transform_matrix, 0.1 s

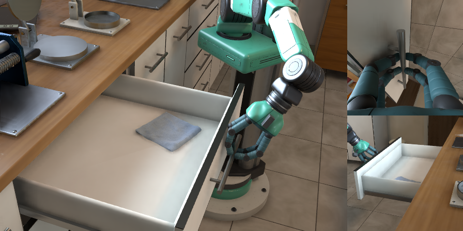R 529 538 803, 54 -16 -82, -52 70 -48, 2, tips 18 -13 144, 18 5 142, -18 5 141, -18 -15 145. Camera 1143 1090 1433, -50 -67 -55, -82 57 5
matrix: -0.659 -0.521 0.542 0.529 -0.691 0.704 -0.165 0.538 -0.296 -0.483 -0.824 0.803; gripper: 0.002; thumb: 0.018 -0.013 0.144; index: 0.018 0.005 0.142; middle: -0.018 0.005 0.141; ring: -0.018 -0.015 0.145

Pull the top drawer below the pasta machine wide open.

matrix: -0.684 -0.556 0.472 0.513 -0.661 0.746 -0.081 0.543 -0.307 -0.368 -0.878 0.837; gripper: 0.000; thumb: 0.018 -0.004 0.140; index: 0.018 -0.007 0.135; middle: -0.018 -0.003 0.137; ring: -0.018 0.004 0.136
